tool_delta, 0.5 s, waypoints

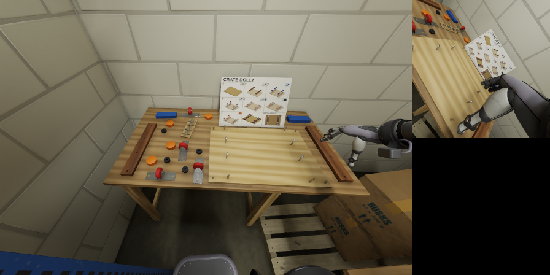R 398 331 269, 0 100 0, -18 0 98, 81, tips 13 -10 103, 18 89 104, 3 90 105, -11 90 102. Base. Head -4 46. Camera 610, 0 71 70, 100 0 0

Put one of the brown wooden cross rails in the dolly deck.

R692552500500501460500
